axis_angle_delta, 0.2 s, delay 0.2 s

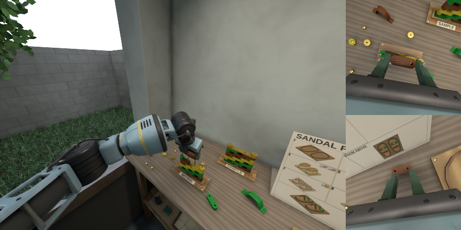R 357 -600 66, 30 -27 -92, -67 -75 0, 29. L 613 -4 153, 33 -20 -92, -50 -86 1, 58. Base. Camera 195 15 547, 89 15 -43, 16 -99 0

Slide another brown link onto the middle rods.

right position: 0.0 0.0 0.0
left position: 0.3 -0.2 -0.6; gripper: 4.9
